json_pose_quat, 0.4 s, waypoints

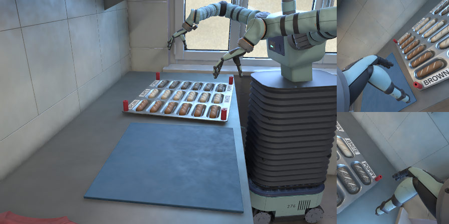R 584 -274 964, 1 0 -100, 99 -13 1, 81, tips 13 -11 103, 18 87 105, 3 89 106. L 460 346 965, 0 0 -100, -99 13 0, 81, tips 13 10 103, 18 -86 105, 3 -90 105. Base. Camera 789 1417 1270, -8 -92 -39, -100 9 -1
{"right": {"position": [0.584, -0.274, 0.964], "rotation": [0.003, 0.752, 0.659, 0.002], "gripper": 0.081, "thumb": [0.013, -0.011, 0.103], "index": [0.018, 0.087, 0.105], "middle": [0.003, 0.089, 0.106]}, "left": {"position": [0.460, 0.346, 0.965], "rotation": [0.002, 0.659, -0.752, 0.002], "gripper": 0.081, "thumb": [0.013, 0.010, 0.103], "index": [0.018, -0.086, 0.105], "middle": [0.003, -0.090, 0.105]}, "base": [0.000, 0.000, 0.000]}

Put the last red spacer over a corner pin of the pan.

{"done": true}
